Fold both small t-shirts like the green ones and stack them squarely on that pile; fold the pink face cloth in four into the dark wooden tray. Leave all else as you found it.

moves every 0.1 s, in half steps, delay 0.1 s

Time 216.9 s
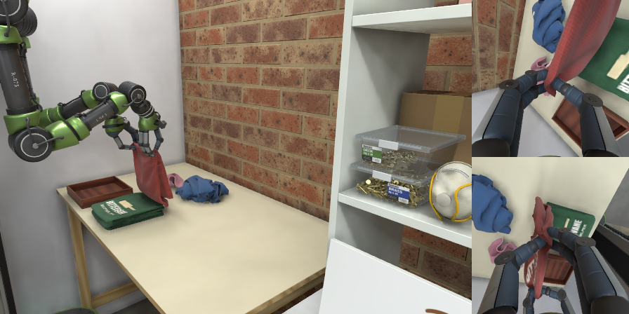C516 R420585566500600499445500417000t500487644i512503646m488502646e348559499 L396585595549578538457560432001t500509644i512490646m488492646e295559594

R535442528 L533444527512500485500
R532444524 L530446524512500485500
R527448520500502500500 L526450522512500485500
R525452520 L523452519512500485500
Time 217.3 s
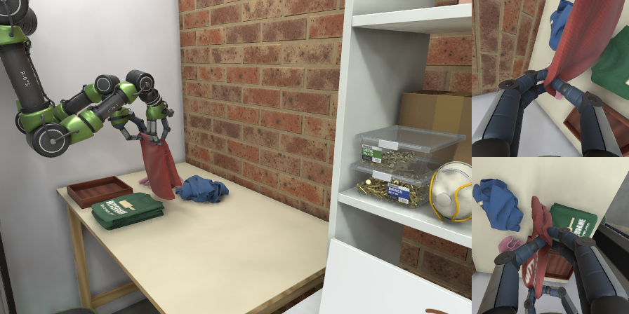C516 R427575571500600500445500417000t500487644i512503646m488502646e357558506 L403575600556571543463568437001t500509644i512490646m488492646e300559594

R523454519 L521456518512500485500
R520458516500502500500 L518460515511500487500
R513468511 L511470510
hold
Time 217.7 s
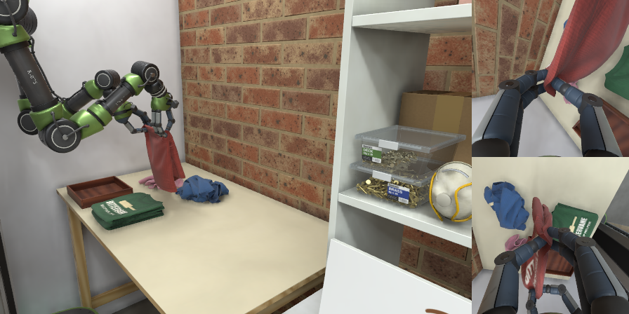C516 R431568574500600499444499417000t500487644i512503646m488502646e364556512 L407568603561564548468574441001t500509644i512490646m488492646e302559593

L499492502m500524487
hold
hold
hold
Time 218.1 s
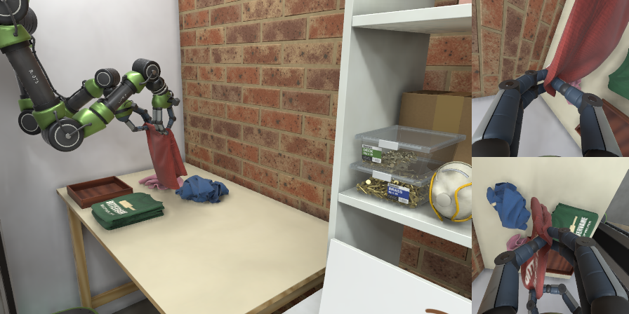C516 R431566575500600499444499417000t500487644i512503646m488502646e365555513 L408566604561563548469575442001t500509644i512490646m488492646e303559593

hold
hold
B502495500
B505487500
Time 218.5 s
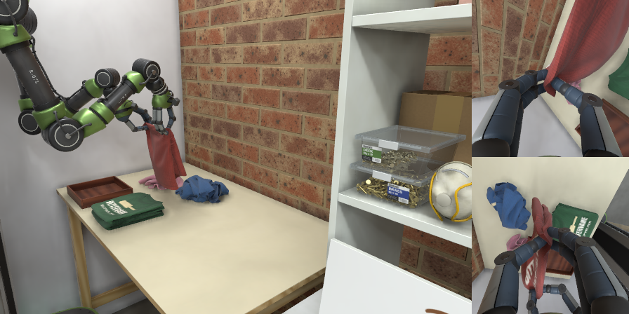C516 R432566575500600499444499417000t500487644i512503646m488502646e365555513 L408566604561563548469575442001t500509644i512490646m488492646e303559593

B509477500
B512468500
R508502490502502501500 B515459499
B518452499
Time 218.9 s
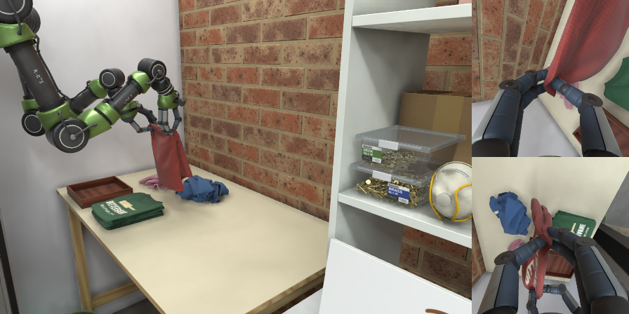C516 R440566567500600499444499417000t500487644i512503646m488502646e372555506 L416566596561563548469575442001t500509644i512490646m488492646e310559587

R500500494 B520447500
B522442500
B523439500
B524438500
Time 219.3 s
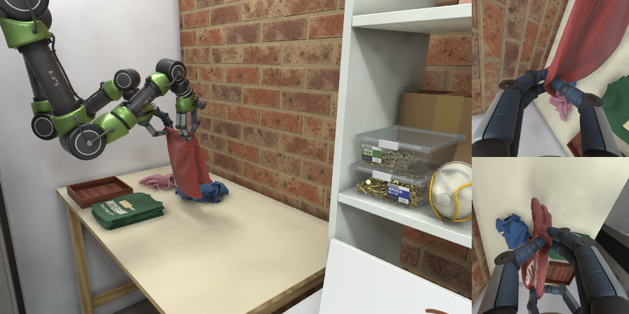C516 R459566549500600500443500418000t500487644i512503646m488502646e390555490 L435566578561563548469575442001t500509644i512490646m488492646e328559570

B524438500
B523438499
B522441499
B521445499
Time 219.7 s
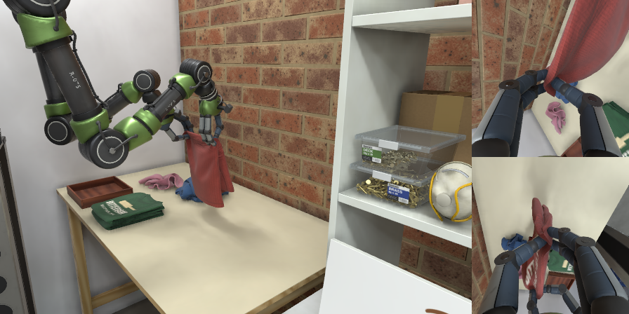C516 R481566529500600500443500418000t500487644i512503646m488502646e412555470 L457567558561563548469575442001t500509644i512490646m488492646e350559550

B519451500
B516457500
B513465500
B510474500
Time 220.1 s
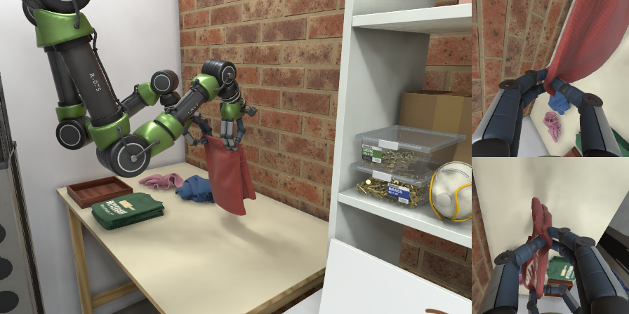C516 R498567513499600500443500418000t500487644i512503646m488502646e429555454 L474566542561563548468575442001t500509644i512490646m488492646e367559534

B506483500
B503492500
hold
hold
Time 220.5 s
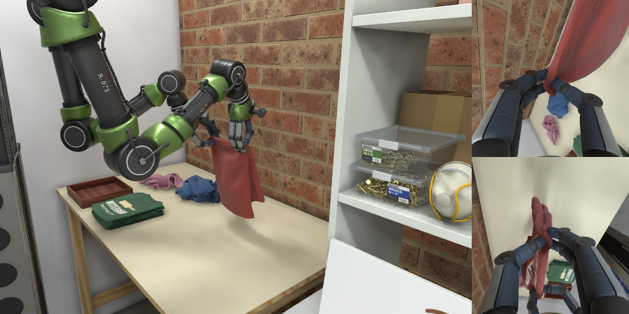C516 R502566509500600500443500418000t500487644i512503646m488502646e435555447 L479566538561563548468575442001t500509644i512490646m488492646e373559528

hold
hold
hold
hold
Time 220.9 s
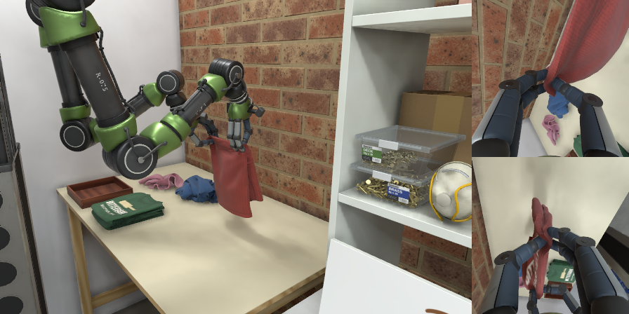C516 R502566510500600500443500418000t500487644i512503646m488502646e435555448 L478566539561563548469575442001t500509644i512490646m488492646e373559529

hold
hold
hold
hold
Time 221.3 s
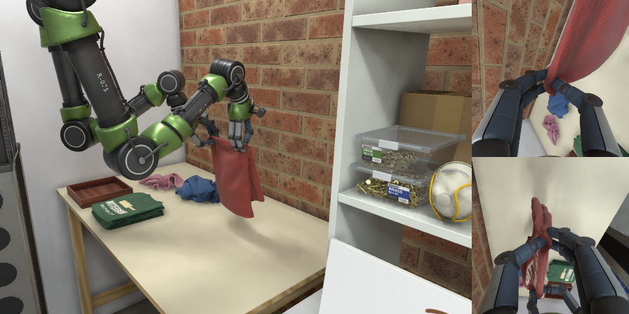C516 R502566509500600500443500418000t500487644i512503646m488502646e435555448 L478566538561563548469575442001t500509644i512490646m488492646e373559528

hold
hold
hold
hold
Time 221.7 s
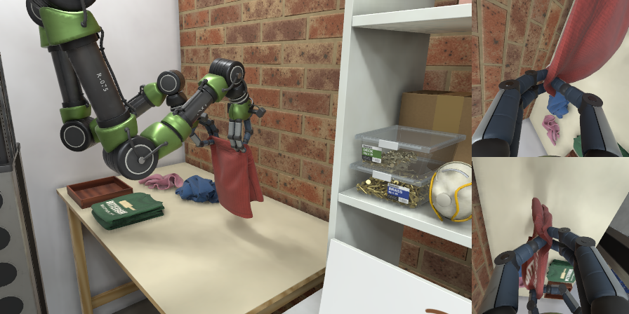C516 R502566509500600500443500418000t500487644i512503646m488502646e435555448 L478566538561563548469575442001t500509644i512490646m488492646e373559528

L498498499
hold
hold
hold
hold
